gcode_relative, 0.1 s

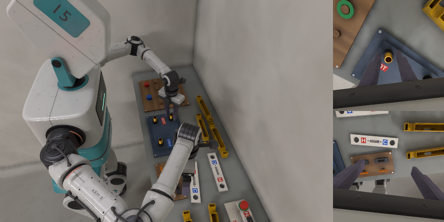R 429 -216 167, 0 0 -100, -17 -99 0, 122. L 425 210 40, 0 0 -100, 75 -66 0, 39. Base. Camera 325 -643 991, 6 68 -73, 99 -10 -2

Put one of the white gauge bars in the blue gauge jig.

T1 G91 G1 X4.7 Y1.6 Z0.0 A0.0 B0.0 C-12.3 S82.2
T2 G91 G1 X-2.0 Y4.6 Z17.0
